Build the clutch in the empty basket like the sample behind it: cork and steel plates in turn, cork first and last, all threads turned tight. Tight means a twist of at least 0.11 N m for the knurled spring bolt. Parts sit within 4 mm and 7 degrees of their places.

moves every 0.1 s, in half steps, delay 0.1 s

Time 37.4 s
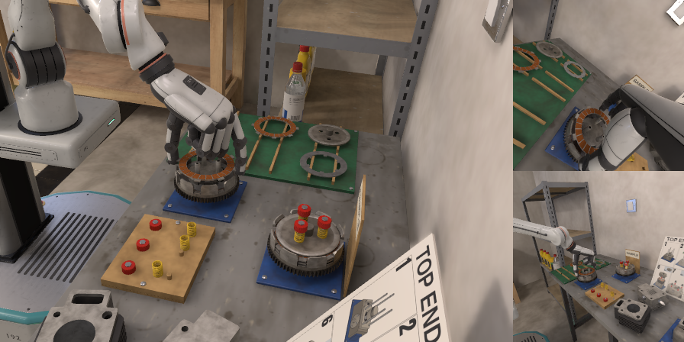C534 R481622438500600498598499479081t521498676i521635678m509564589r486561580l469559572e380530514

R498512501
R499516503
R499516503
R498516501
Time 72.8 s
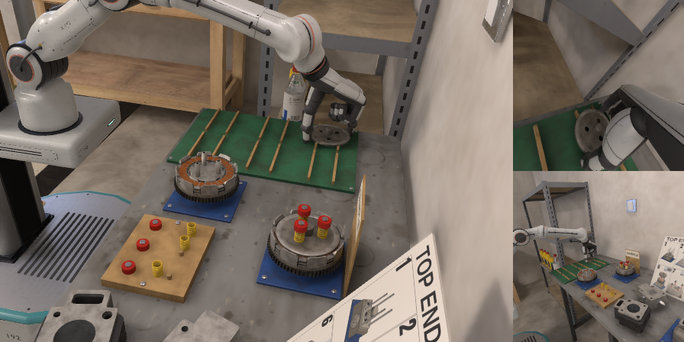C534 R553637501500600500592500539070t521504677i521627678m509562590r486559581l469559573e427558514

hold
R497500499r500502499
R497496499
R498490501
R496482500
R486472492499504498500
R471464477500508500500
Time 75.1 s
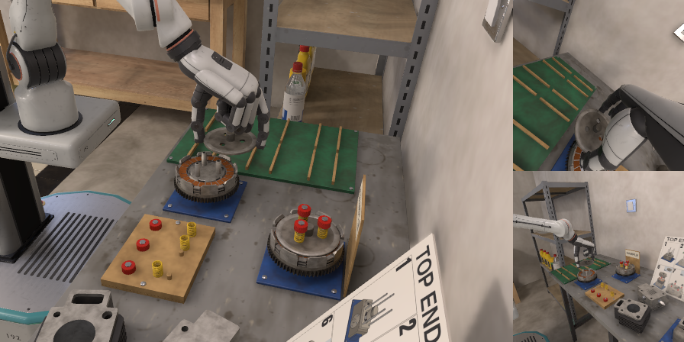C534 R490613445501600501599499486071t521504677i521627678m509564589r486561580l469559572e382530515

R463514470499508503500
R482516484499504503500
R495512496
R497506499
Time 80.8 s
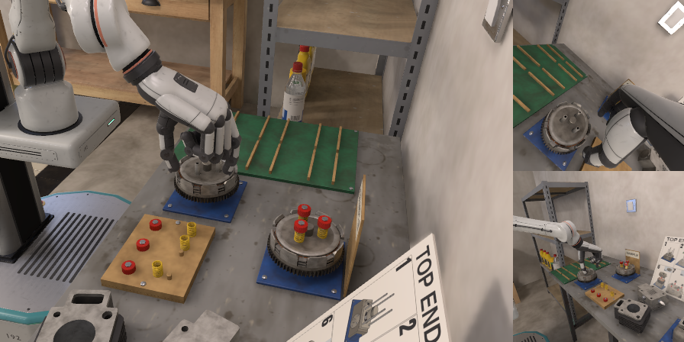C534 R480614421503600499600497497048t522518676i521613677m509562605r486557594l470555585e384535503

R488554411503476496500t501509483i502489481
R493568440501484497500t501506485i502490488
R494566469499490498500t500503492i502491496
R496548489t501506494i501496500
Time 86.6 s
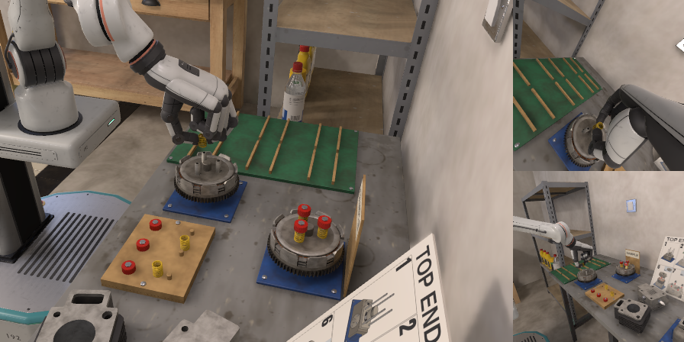C534 R480614441506600499599494511003t525549655i526581657m509564589r486561580l469559572e380531511

R498506505500500500500
hold
hold
R500498500
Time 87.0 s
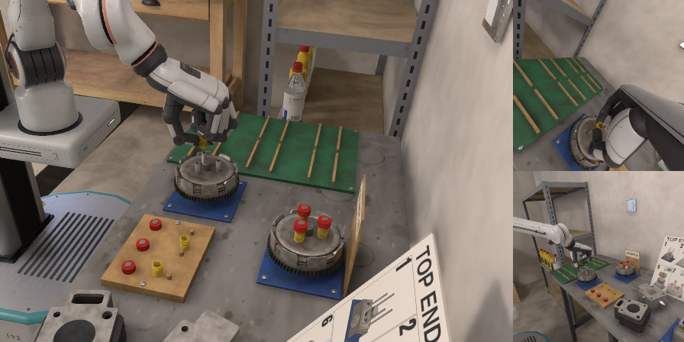C534 R480616443506600500599495511003t525549655i526581657m509564589r486561580l469559572e380530512

hold
hold
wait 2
R498500501
R499504503
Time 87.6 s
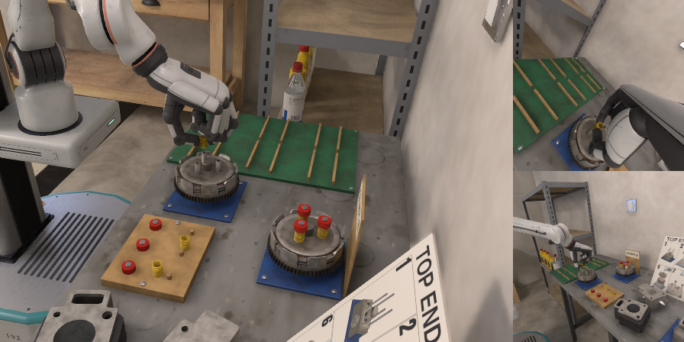C534 R480616443506600500599494511003t525549655i526581657m509564589r486561580l469559572e380530511

R499508503
R498508501
R498508501
R498510501
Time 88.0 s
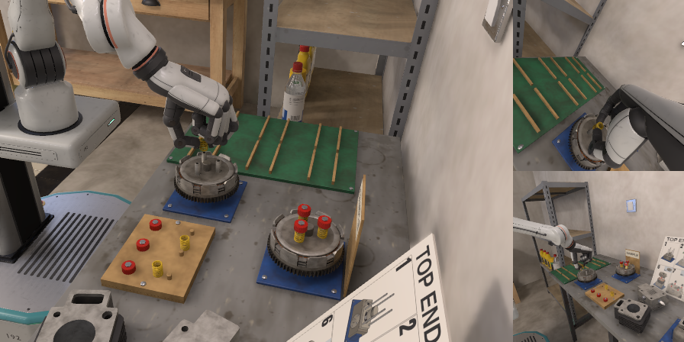C534 R480618443506600500599494511003t525549655i526581657m509564589r486561580l469559572e380531511

R499512503
R498510501
R498510501
R498510501
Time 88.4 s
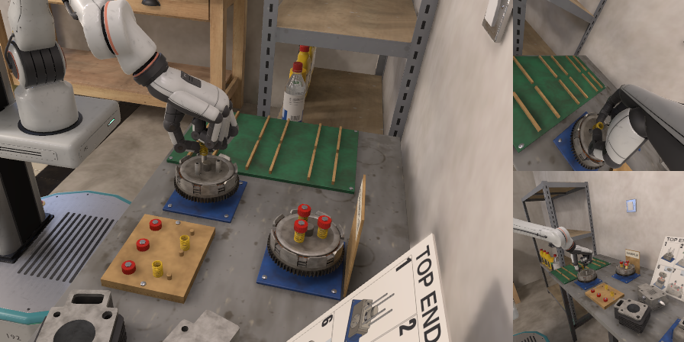C534 R480621443506600500599494511003t525549655i526581657m509564589r486561580l469559572e381531511

R498510501
R498508501
R498510501
R499510503
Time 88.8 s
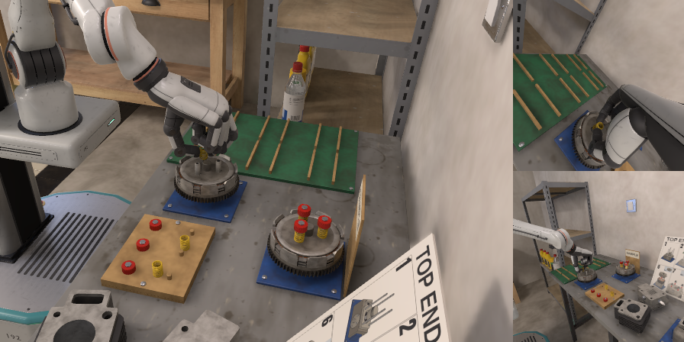C534 R480623443506600500599494511003t525549655i526581657m509564589r486561580l469559572e381531510

R499510503
R498506501
R498502501
hold
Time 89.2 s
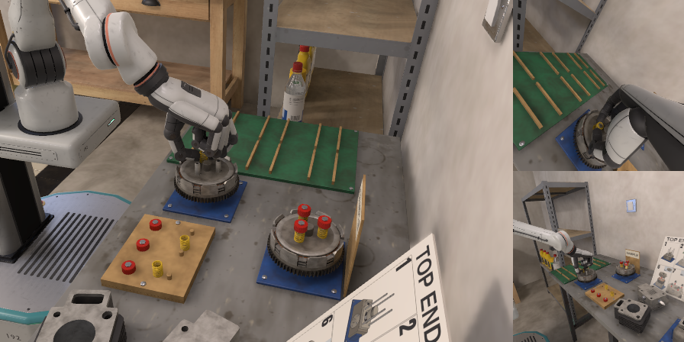C534 R480625443506600500599494511003t525549655i526581657m509564589r486561580l469559572e382531510

hold
Rt501502499i500498499
Rt501500500i500499500
Rt500499500i500501500
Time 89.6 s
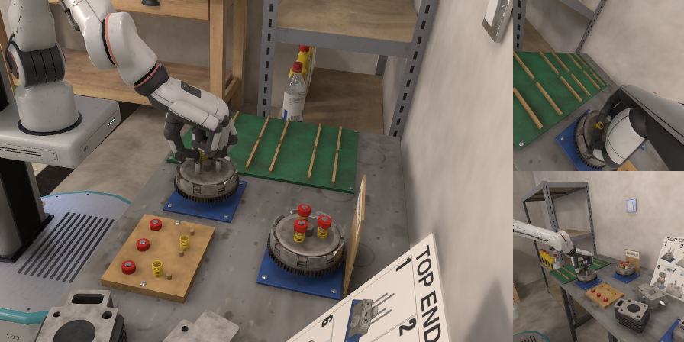C534 R480625443506600500599494511003t525548655i526581657m509564589r486561580l469559572e382531510

Rt500498500i500502500
Rt500498500i500502500
Rt500497500i500503500
Rt499496500i499506500m500498506r500497504l501498504
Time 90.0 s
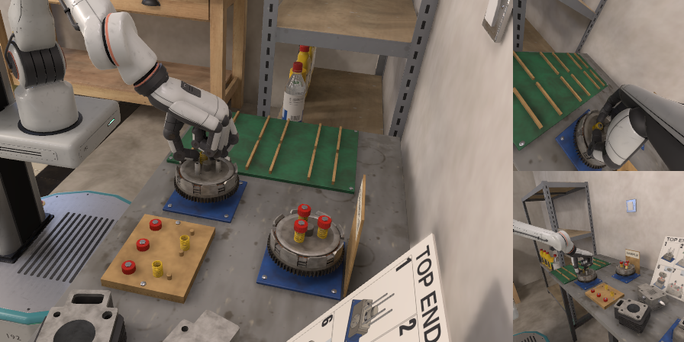C534 R480625443506600500599494511006t525546655i526583657m509564589r486561580l469559572e382531510

Rt500498500i499505499m500497510r501496505l500498505
Rm500498512r500500507l501498508
Rt500501500m500500509r500499505l501499506
Rm500500503l500500504
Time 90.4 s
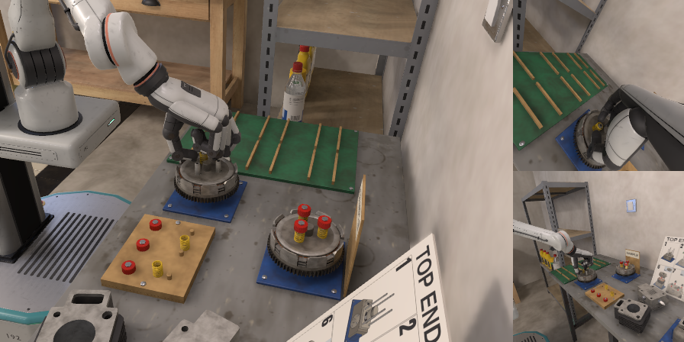C534 R480625443506600500599494511010t525543655i525589656m509561600r486559586l469557579e382531510

Rm500500503r500500503l500500502
Rm500501503r500500503l500500502
Rr500500503l501500502
Rr500500503
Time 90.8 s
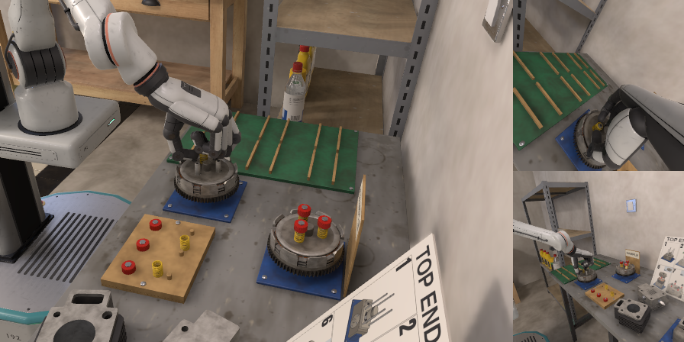C534 R480625443506600500599494511010t524544655i525589656m509562605r486558591l469556583e382531510

R499490498t500496500i500504500r500500503l501499501
R498474496500502500500
R498458483500506500500l500499501
R494450460500512500500
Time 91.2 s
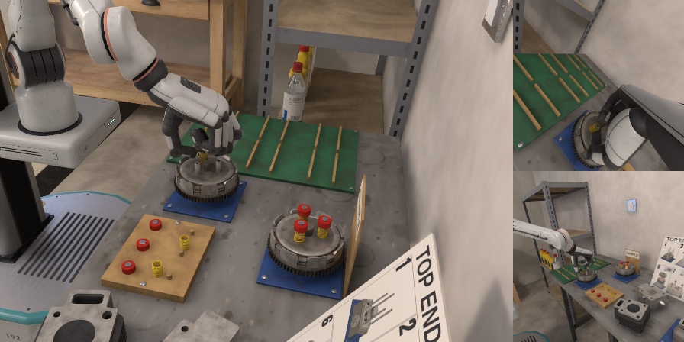C534 R480622442506600500599494510016t524541655i525593656m509562605r486558594l470556584e381531510

R491462430500520500500
R488488406500528500500
R487510393500532500500l501500500
R489520392500532500500
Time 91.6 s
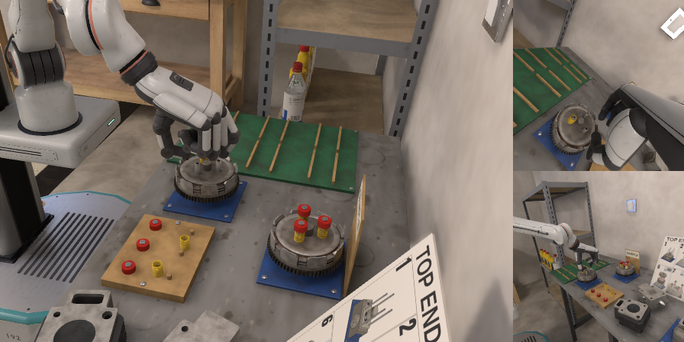C534 R478616425505600500600495493016t524540655i525593656m509562605r486558594l469555585e382533506

R487526393500532500500
R486532394497532499500
R489540408497528499500
R491548430497520499500
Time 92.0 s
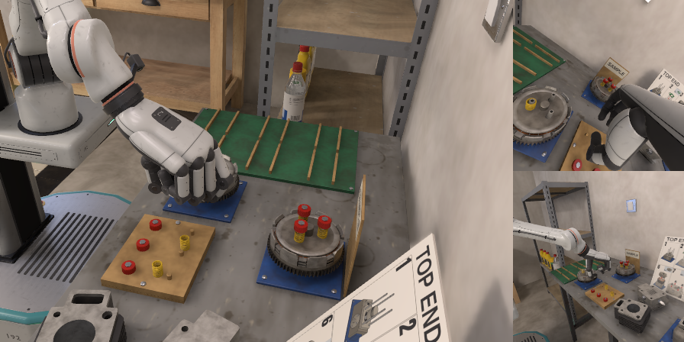C534 R476622402505600500595496470016t524540655i525593656m509562605r486558594l470555585e386539495

R495546457496512500500
R497536481496508500500
R498520496
R498512501
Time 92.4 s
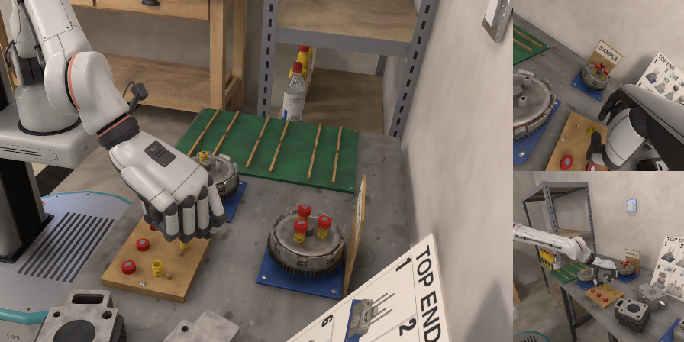C534 R476631394504600499593496462016t524540655i525593656m509562605r486558594l470555585e389544488

hold
R499500503
hold
hold
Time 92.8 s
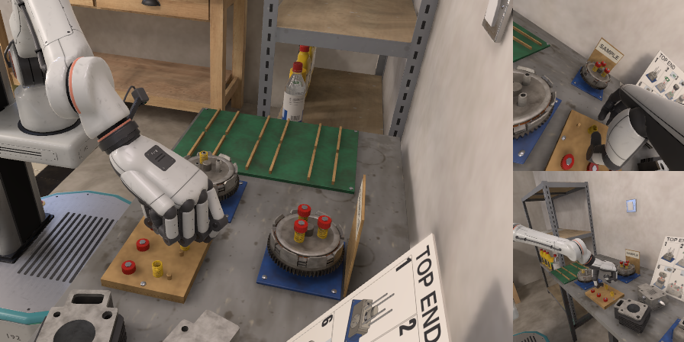C534 R476633394504600498592495462016t524540655i525593656m509562605r486558594l470555585e389544488

hold
hold
R499508503499500498500
R499516503
R499520503
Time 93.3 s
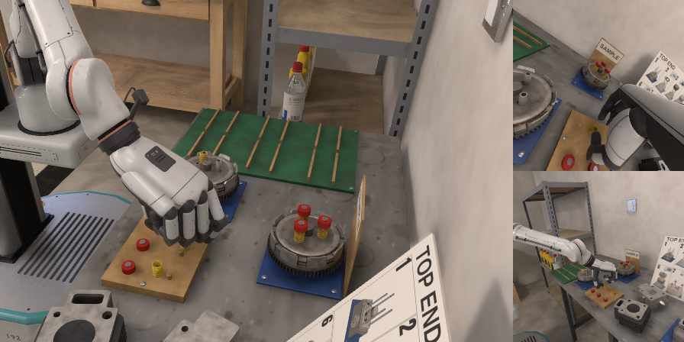C534 R476634394505600498592495462016t524540655i525593656m509562605r486558594l470555585e389544488

R499518503
R499516503
R499512503
hold
